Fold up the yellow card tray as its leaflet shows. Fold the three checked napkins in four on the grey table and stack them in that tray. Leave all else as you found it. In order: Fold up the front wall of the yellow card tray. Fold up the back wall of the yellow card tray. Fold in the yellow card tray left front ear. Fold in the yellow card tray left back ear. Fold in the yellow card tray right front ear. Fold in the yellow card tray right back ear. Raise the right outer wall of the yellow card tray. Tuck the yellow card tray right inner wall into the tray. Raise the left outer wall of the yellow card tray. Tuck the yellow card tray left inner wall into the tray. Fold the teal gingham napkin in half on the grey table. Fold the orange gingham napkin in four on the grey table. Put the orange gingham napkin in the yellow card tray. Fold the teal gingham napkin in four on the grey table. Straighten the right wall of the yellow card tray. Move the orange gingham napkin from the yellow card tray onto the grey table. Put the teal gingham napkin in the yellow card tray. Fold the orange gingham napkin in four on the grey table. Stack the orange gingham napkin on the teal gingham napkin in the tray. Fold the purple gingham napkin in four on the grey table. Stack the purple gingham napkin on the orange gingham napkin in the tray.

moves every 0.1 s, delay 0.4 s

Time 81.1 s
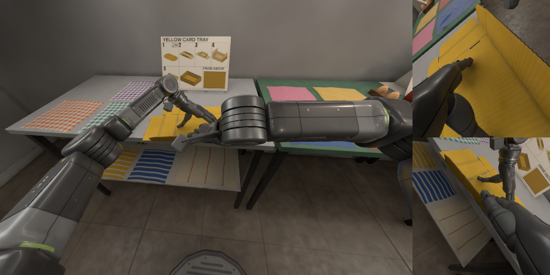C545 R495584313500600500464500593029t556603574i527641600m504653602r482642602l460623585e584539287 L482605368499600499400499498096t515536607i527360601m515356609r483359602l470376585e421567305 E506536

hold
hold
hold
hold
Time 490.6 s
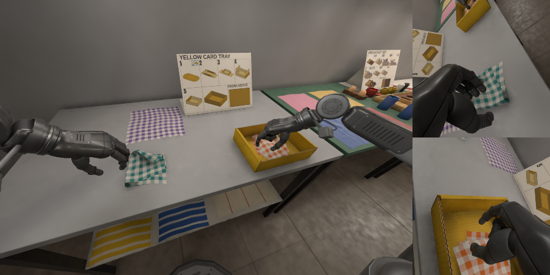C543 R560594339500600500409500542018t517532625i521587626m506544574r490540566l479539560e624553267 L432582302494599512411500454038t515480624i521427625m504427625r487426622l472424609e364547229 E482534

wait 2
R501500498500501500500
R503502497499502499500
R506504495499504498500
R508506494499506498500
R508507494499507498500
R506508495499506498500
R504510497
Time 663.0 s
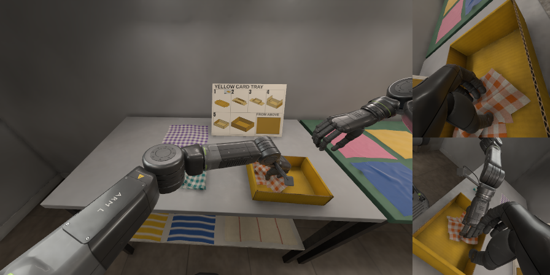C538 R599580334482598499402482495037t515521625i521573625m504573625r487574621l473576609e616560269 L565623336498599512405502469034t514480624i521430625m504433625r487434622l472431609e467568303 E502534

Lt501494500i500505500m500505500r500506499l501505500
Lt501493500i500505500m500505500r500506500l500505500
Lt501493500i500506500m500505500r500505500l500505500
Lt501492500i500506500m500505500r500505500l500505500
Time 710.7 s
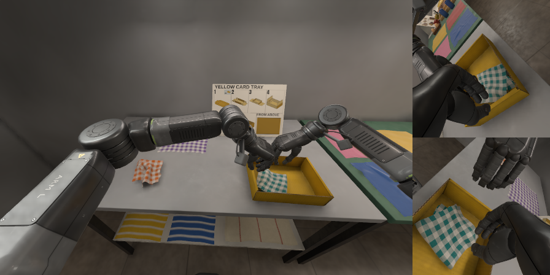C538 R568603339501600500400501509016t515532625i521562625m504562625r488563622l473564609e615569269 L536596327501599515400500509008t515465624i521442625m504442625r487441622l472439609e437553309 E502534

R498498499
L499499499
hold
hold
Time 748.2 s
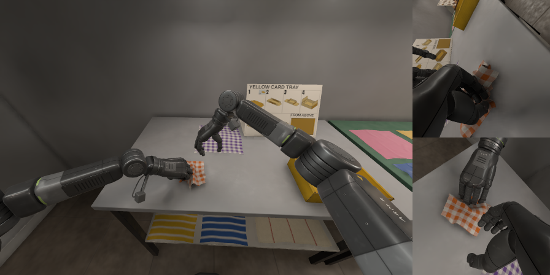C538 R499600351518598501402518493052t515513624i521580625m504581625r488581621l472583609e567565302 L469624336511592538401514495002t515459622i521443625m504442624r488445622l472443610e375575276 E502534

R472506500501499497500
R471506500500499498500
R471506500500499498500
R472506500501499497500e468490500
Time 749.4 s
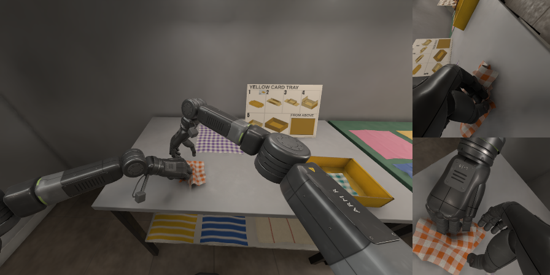C538 R471609352526596503404526490052t515513624i521580625m504581625r488581621l472583609e538560304 L469624336511592538401514495002t515460623i521442625m504443625r488447622l472445610e376575277 E502534

R501503499
hold
R501499499
hold
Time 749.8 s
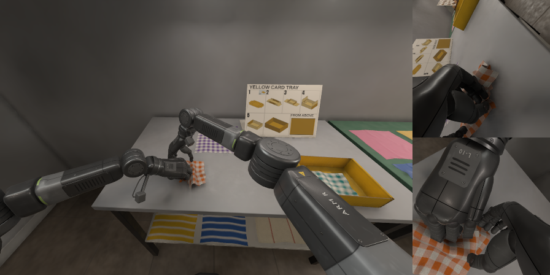C538 R469618352526597503404526490052t515513624i521580625m504581625r488581621l472583609e535564303 L469624336511592538401514495003t515460623i521442625m504443625r488447622l472445610e376575277 E502534

hold
R504499500
R506499500
R507499500
R507499500
R507499500
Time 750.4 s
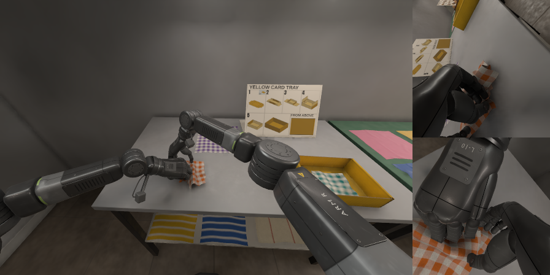C538 R469619352526597503404526490052t515513624i521580625m504581625r488581621l472583609e535565303 L469624336511592538401514495003t515460623i521442625m504443625r488447622l472445610e376575277 E502534

R508499500
R507499500
R507500500
R507500500
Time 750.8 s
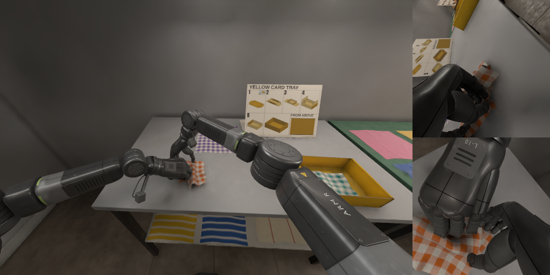C538 R471619353526597503404526490052t515513624i521580625m504581625r488581621l472583609e537565303 L469624336511592538401514495003t515460623i521442625m504443625r488447622l472445610e376575277 E502534

R507499500
R507499500
R507499499
R507499499
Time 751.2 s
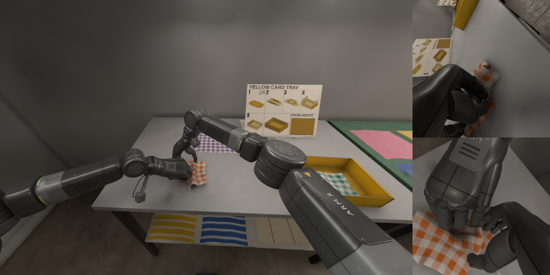C538 R473619353526597503404526490052t515513624i521580625m504581625r488581621l472583609e539566304 L469624336511592538401514495003t515460623i521442625m504443625r488447622l472445610e376575277 E502534

R507499499
R507499499
R508499499
R508499499
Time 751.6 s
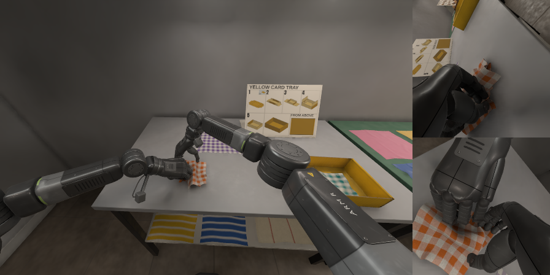C538 R476619353526597503404526490052t515513624i521580625m504581625r488581621l472583609e542566304 L469624336511592538401514495003t515460623i521442625m504443625r488447622l472445610e376575277 E502534

R507499499
R507499499
R507499499
R507499499
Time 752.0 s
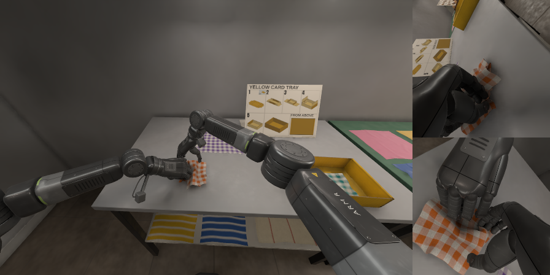C538 R479619353526597503404526490052t515513624i521580625m504581625r488581621l472583609e544566304 L469624336511592538401514495003t515460623i521442625m504443625r488447622l472445610e376575277 E502534

R507499499
R507499499
R507499498
R507499498
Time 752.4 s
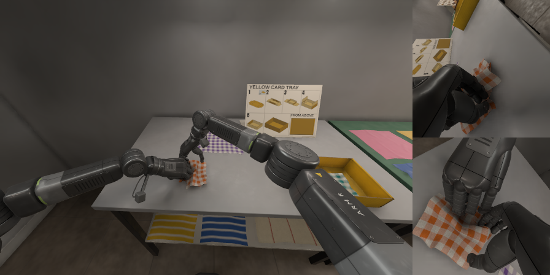C538 R481619353526597503404526490052t515513624i521580625m504581625r488581621l472583609e547567304 L469624336511592538401514495003t515460623i521442625m504443625r488447622l472445610e376575277 E502534

R508499499
R507499499
R507499499e505497500
R507499499e505497500
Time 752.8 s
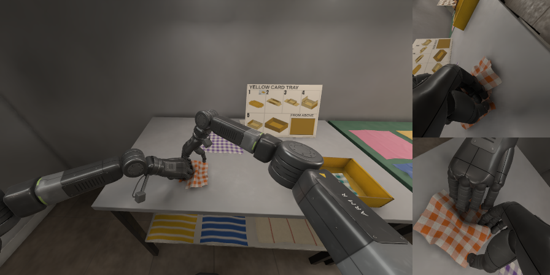C538 R483619353526597503404526490052t515513624i521580625m504581625r488581621l472583609e550567304 L469624336511592538401514495003t515460623i521442625m504443625r488447622l472445610e376575277 E502534

R508499500e506498500
R507499499
R507499499
R507498499
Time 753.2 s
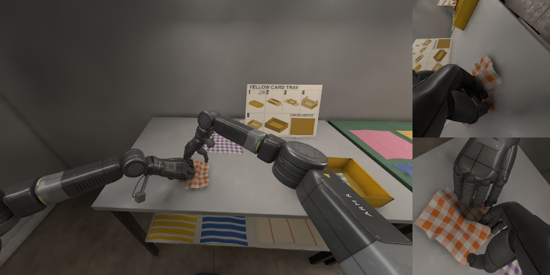C538 R486620352526597503404526490052t515513624i521580625m504581625r488581621l472583609e552567304 L469625336511592538401514495003t515460623i521442625m504443625r488447622l472445610e376575277 E502534

R507499499
R507499498
R507499498
R507499499
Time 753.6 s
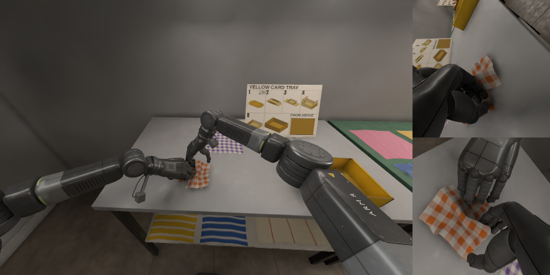C538 R489619353526597503404526490052t515513624i521580625m504581625r488581621l472583609e555566304 L469624336511592538401514495003t515460623i521442625m504443625r488447622l472445610e376575277 E502534

R507499499
R507499499
R507499499
R507499499
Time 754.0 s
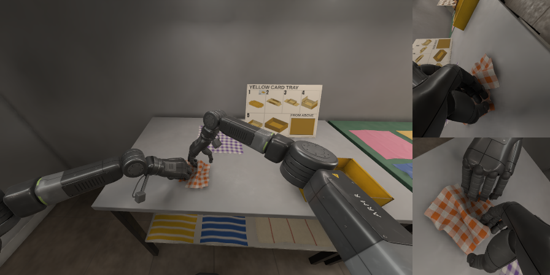C538 R491620352526597503404526490052t515513624i521580625m504581625r488581621l472583609e557567304 L469625336511592538401514495003t515460623i521442625m504443625r488447622l472445610e376575277 E502534

R507499499
R507499499
R507499499
R507499499
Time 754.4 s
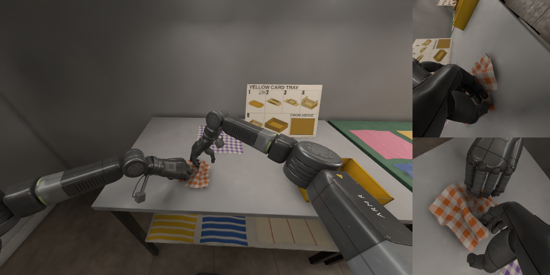C538 R494619352526597503404526490052t515513624i521580625m504581625r488581621l472583609e560567304 L469625336511592538401514495003t515460623i521442625m504443625r488447622l472445610e376575277 E502534

R507499499
R507500499
R507500499
R505499499
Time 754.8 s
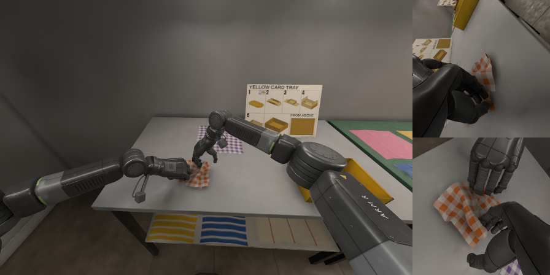C538 R496619352526597503404526490052t515513624i521580625m504581625r488581621l472583609e562567303 L469625336511592538401514495003t515460623i521442625m504443625r488447622l472445610e376575277 E502534

hold
R501499499
hold
hold
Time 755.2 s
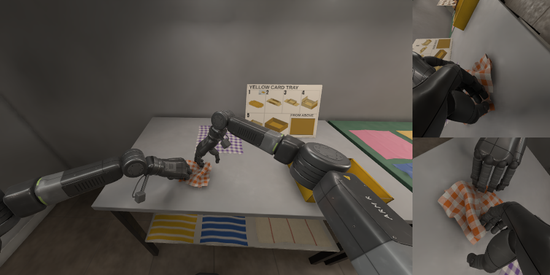C538 R498620352526597503404526490052t515513624i521580625m504581625r488581621l472583609e564568303 L469625336511592538401514495003t515460623i521442625m504443625r488447622l472445610e375575277 E502534

R501499497500500501500
R501499495500500502500
R500498493500500503500
R500498491499500504500
R499498490499500504500
R500498490500500504500
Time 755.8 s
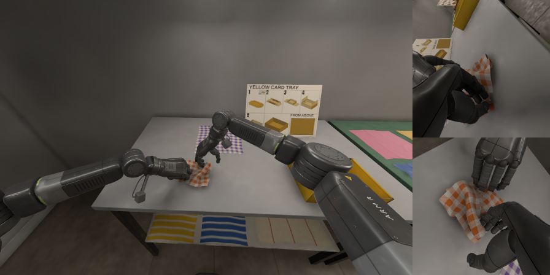C538 R499620352526597503404526490052t515513624i521580625m504581625r488581621l472583609e565568303 L469625336511592538401514495003t515460623i521442625m504443625r488447622l472445610e376575277 E502534

R500498492500500503500
R500499494500500503500
hold
hold
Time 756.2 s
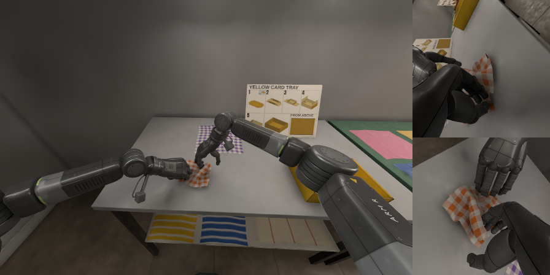C538 R498619349521598502403521490052t515513624i521580625m504581625r488581621l472583609e568569302 L469625336511592538401514495003t515460623i521442625m504443625r488447622l472445610e375575277 E502534

hold
Rt500507500i500495500m500495500r500495500l500496500
hold
Ri500495500m500495500r500495500l500496500
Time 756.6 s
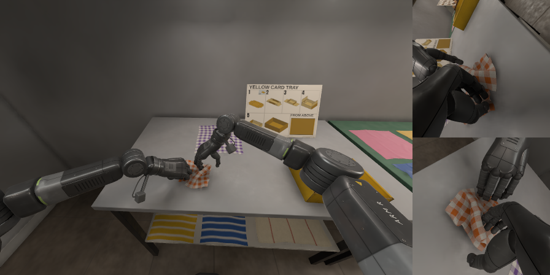C538 R498619347517598502402518490052t515513624i521580625m504581625r488581621l472583609e571570301 L469625336511592538401514495003t515460623i521442625m504443625r488447622l472445610e375575277 E502534

Rt500504500i500495500m500495500r500495500l500496500
Rt500504500m500495500r500495500l500496500
Ri500496500m500495500r500495500l500496500
Rt499504500i500496500m500495500r500496500l500496500
Rt499504500i500496500m500495500r500496500l500496500
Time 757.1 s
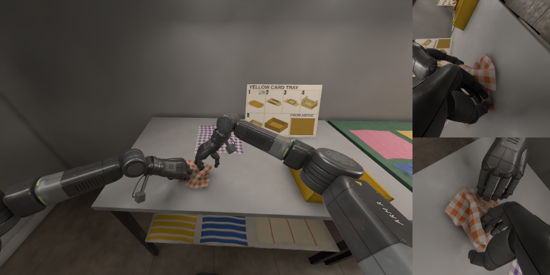C538 R498619347517598502402517490041t515520625i521576625m504576625r488576621l473579609e571570301 L469625336511592538401514495003t515460623i521442625m504443625r488447622l472445610e375575277 E502534

Rt500504500i500496500m500495500r500496500l500495500
Rt500505500i500496500m500495500r500496500l500495500
Rt500505500i500496500m500495500r500496500l500495500
Rt500505500i500496500m500495500r500496500l500495500
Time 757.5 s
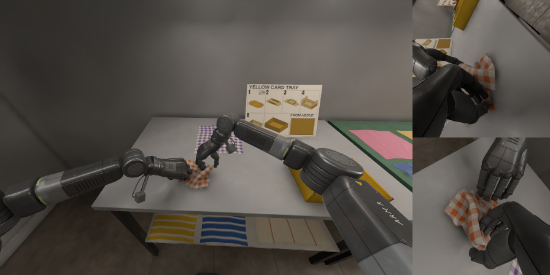C538 R498619347517598502402517490032t515524625i521571625m504570625r488571621l473574609e571570301 L469625336511592538401514495003t515460623i521442625m504443625r488447622l472445610e375575277 E502534

Rt500505500i500496500m500495500r500496500l500495500
Rt500505500i500496500m500495500r500496500l500494500
Rt500505500i500495500m500495500r500496500l500494500
Rt500505500i500495500m500495500r500496500l500494500
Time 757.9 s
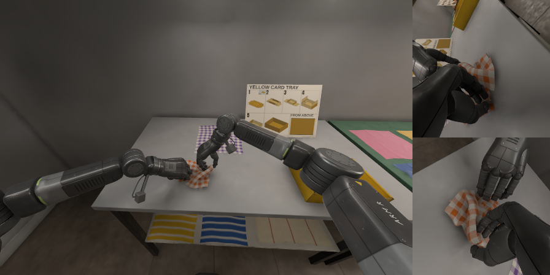C538 R498619347517598502402517490020t515529625i521566625m504563625r488566621l472568609e571570301 L469625336511592538401514495003t515460623i521442625m504443625r488447622l472445610e375575277 E502534

Rt500505500i500495500m500495500r500496500l500494500
Rt500505500i500495500m500494500r500496500l500494500
Rt500505500i500495500m500494500r500496500l500494500
Rt500506500i500494500m500494500r500495500l500494500
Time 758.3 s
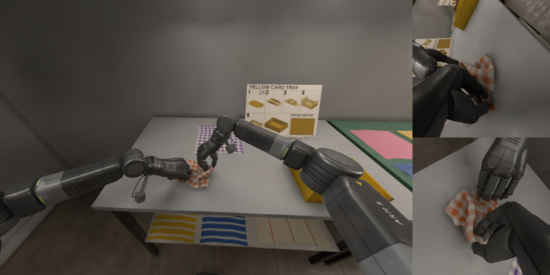C538 R498619347517598502402517490011t515534625i521561625m504558625r488561621l472562609e571570301 L469625336511592538401514495003t515460623i521442625m504443625r488447622l472445610e375575277 E502534

Rt500506499i500494499r500495500
Rt500507499i500492498r500495500
Rt501511496m500497498r500494500
Rt503525489i498485494m501493496
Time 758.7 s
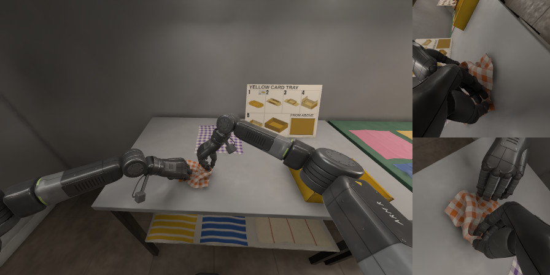C538 R498619347517598502402517490000t515540625i521555626m504551626r488556621l472554610e571570301 L469625336511592538401514495003t515460623i521442625m504443625r488447622l472445610e375575277 E502534

Rt505537480i497478490m501490494
Rt506540478i497476488m501490494
Rm500490494
hold
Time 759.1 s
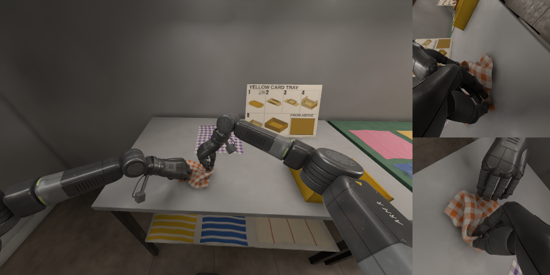C538 R498619347517598502402517490000t515541626i522554627m504547626r488549622l472549610e571570301 L469625336511592538401514495003t515460623i521442625m504443625r488447622l472445610e375575277 E502534

hold
hold
Rt505536479
hold
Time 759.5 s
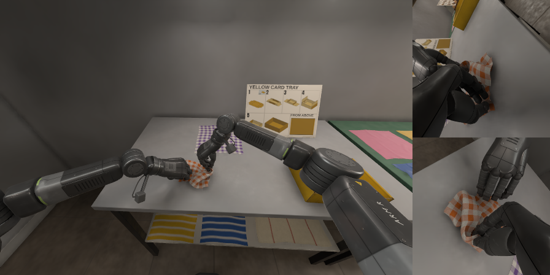C538 R498619347517598502402517490000t515544625i523555627m506546625r488547622l472549610e571570301 L469625336511592538401514495003t515460623i521442625m504443625r488447622l472445610e375575277 E502534

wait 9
R501496499
R501493500
R502489501
R502487501e500490502
R502484501
R503483501
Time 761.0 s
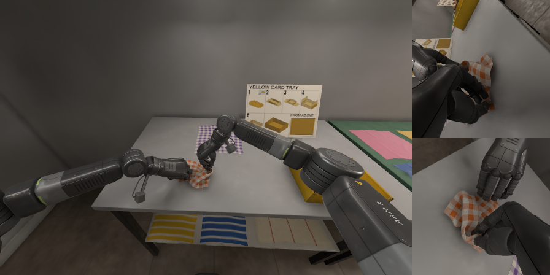C538 R498619346517598502402517490000t515545624i523556627m505546625r488547622l472549610e571570301 L469625336511592538401514495003t515460623i521442625m504443625r488447622l472445610e375575277 E502534

R505484502
R506485503
R508487503
R510489504
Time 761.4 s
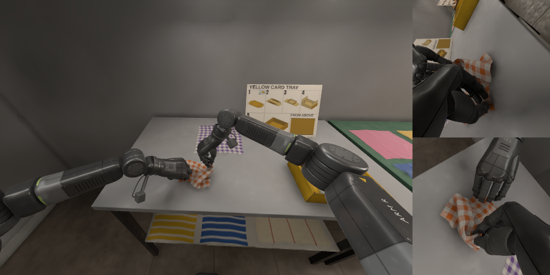C538 R498613347517598502402517490000t515545624i523556627m505546625r488547622l472549610e571567301 L469624336511592538401514495003t515460623i521442625m504443625r488447622l472445610e375575277 E502534

R513491505
R515494506
R515499505
R514504504
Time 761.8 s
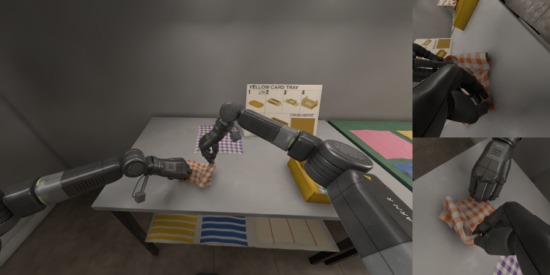C538 R501608349517598502402517490000t515545624i523556627m505546625r488547622l472549610e572564301 L469624336511592538401514495003t515460623i521442625m504443625r488447622l472445610e375575277 E502534

R512508503
R511510503
R510510503
R510509502
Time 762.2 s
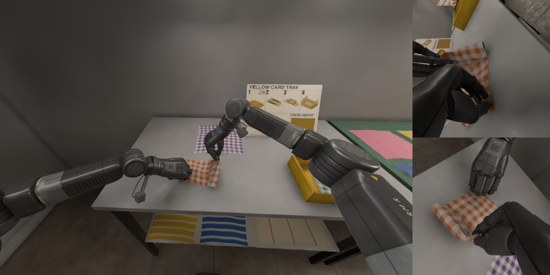C538 R506607351517598502402517490000t515545624i523556627m505546625r488547622l472549610e574563301 L469624336511592538401514495003t515460623i521442625m504443625r488447622l472445610e375575277 E502534

R508507502
R506505501
hold
hold
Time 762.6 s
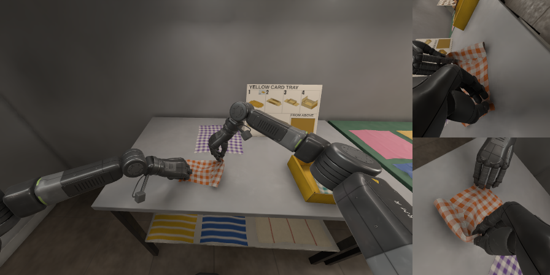C538 R510611352517598502402517490000t515545624i523556627m505546625r488547622l472549610e576566300 L469624336511592538401514495003t515460623i521442625m504443625r488447622l472445610e375575277 E502534

hold
hold
R501503500
R501507500
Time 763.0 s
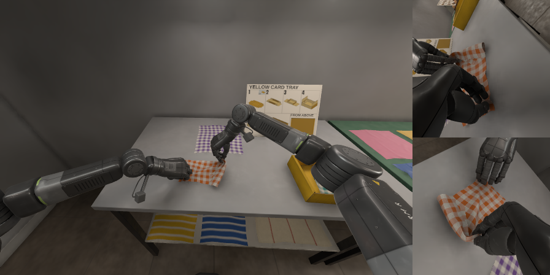C538 R512613353517598502402517490000t515545624i523556627m505546625r488547622l472549610e577567300 L469624336511592538401514495003t515460623i521442625m504443625r488447622l472445610e375575277 E502534

R501509500
R501508500
R502508500
R502508500
hold
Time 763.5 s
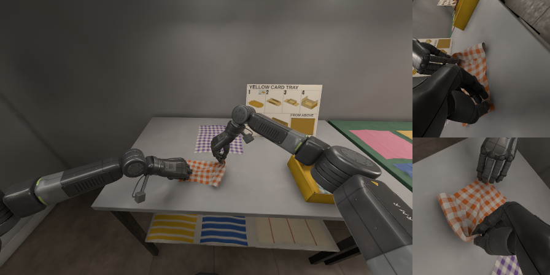C538 R512615353517598502402517490000t515545624i523556627m505546625r488547622l472549610e576568299 L469624336511592538401514495003t515460623i521442625m504443625r488447622l472445610e375575277 E502534

hold
hold
Rt505535480i496475489r500501500
Rt503523488i497484493m499499498r499507501l499506501
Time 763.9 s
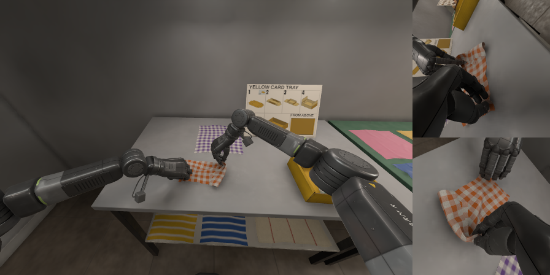C538 R513618354517598502402517490000t515545624i523556627m505546625r488547622l472549610e576570299 L469624336511592538401514495003t515460623i521442625m504443625r488447622l472445610e375575277 E502534

Rt501497498i498503498m499517503r499516501l498514501
Rt501481501i499515499m499524501r499526502l499521500
Rt501476501i499517498m500522500r500518500l501520499
Rt500477501i499515500m500514499r501508499l502512499
Rt500489500i500506500r501504498l501506499
hold
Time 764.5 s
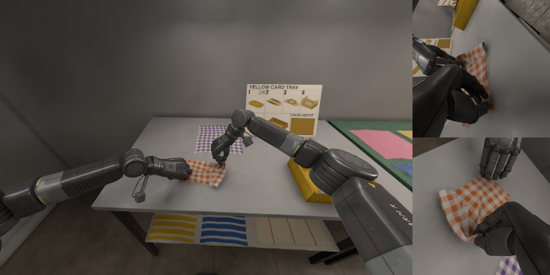C538 R513618354517598502402517490000t514545624i522557627m504550625r487554622l471555610e576570299 L469624336511592538401514495003t515460623i521442625m504443625r488447622l472445610e375575277 E502534

Ri500499500
Rt500501500
hold
hold
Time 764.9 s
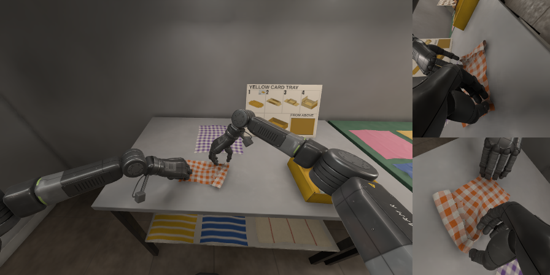C538 R513618354517598502402517490036t515522625i521573625m504572625r487571622l472574610e576570299 L469624336511592538401514495003t515460623i521442625m504443625r488447622l472445610e375575277 E502534

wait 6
R499495500 L500499499
R498490501e497492502 L500496499
R496484502 L500492499
R494481502 L501488499
R488483502500501501500 L502487499500501501500t500504500i500498500m500498500r500492500l500494500
R485486503500503502500 L502489499499501501500t500505500i500497500m500497500
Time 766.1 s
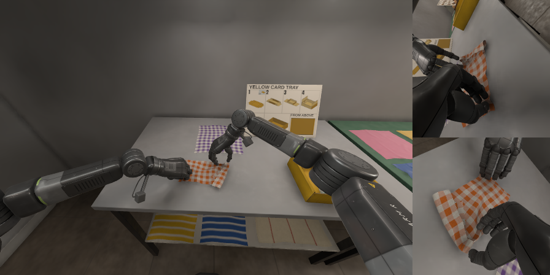C538 R513618354517598502402517490038t515521625i521573625m504573626r488574621l472575609e576570299 L469624336511592538401514495003t515460623i521442625m504443625r488447622l472445610e375575277 E502534

R489492503 L502493499498501501500t500504500l500494500
R496496501500501501500 Ll500496500
hold
Lt500501500i500499500m500498500r500498500l500497500
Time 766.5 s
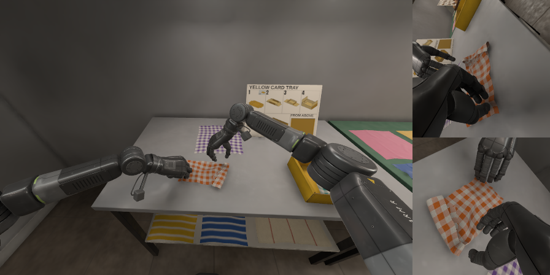C538 R510612355517599502402517490038t515521625i521573625m504573626r488574621l472575609e574566301 L469621336511592538401513495006t515463624i521442625m504442625r488446622l472444610e375574277 E502534

R495499500500501501500 L502497499499501501500t500507500i500493500m500493500r500493500l500493500
R485499502500503503500 L504494500498503502500t500512500i500488500m500488500r500491500l500491500
R478499503500505504500 L505493502498503503500r500490500l500491500
R476499503500505504500 L504494501497503503500r500493500l500493500
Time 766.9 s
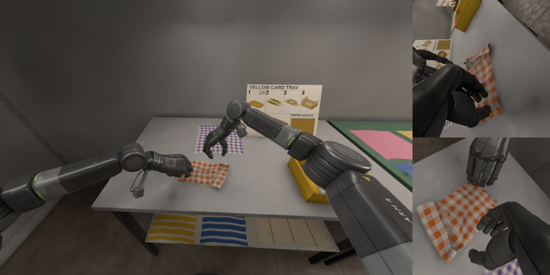C538 R506610356515599501402515492038t515521625i521573625m504573626r488574621l472575609e571565301 L469620336510593536401513496013t515467624i521439625m504440625r488439622l473437610e376573277 E502534

R476498503500505505500 L504495500497503503500
R477499503500505505500 L504495500496504503500m500499500
R477500502500504504500 L505494500497504503500
R477502501500504503500 L505495501497503503500
